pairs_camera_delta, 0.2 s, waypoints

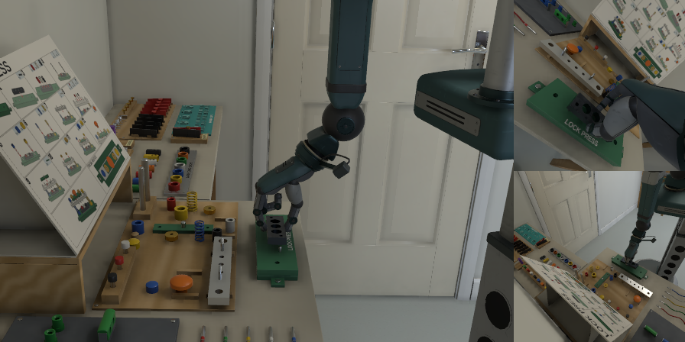R 35 103 1118, -3 93 38, -100 -3 0, 16, tips 14 25 124, 15 67 125, 7 45 63. Base. Camera 558, 3 -93 -37

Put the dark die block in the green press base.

position x=-1 y=+6 z=+4 rotation rx=-0.5 ry=+0.4 rz=+0.4 grip=-15 thumb thumb_x=+3 thumb_y=+22 thumb_z=-7 index index_x=+3 index_y=-22 index_z=-7 middle middle_x=+0 middle_y=+0 middle_z=+0 | base forward=+0 left=+0 turn_left=+0.0
